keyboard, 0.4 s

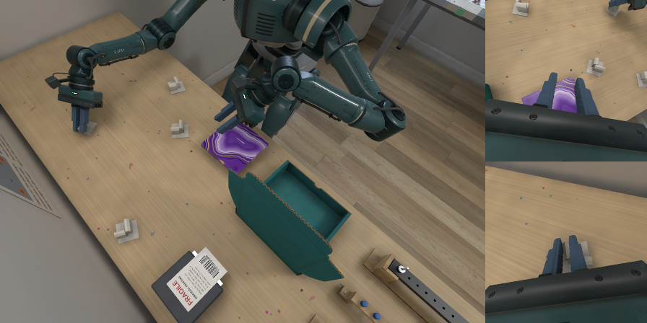R -474 676 474, -18 71 -69, -97 -1 24, 12. L -28 545 409, -69 71 -14, -20 0 98, 30. Base. Camera 710, 5 88 48, 100 -5 0

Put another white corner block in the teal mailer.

R> a1 r46 w1 x4 L> a76 f24 w71 q4 l1
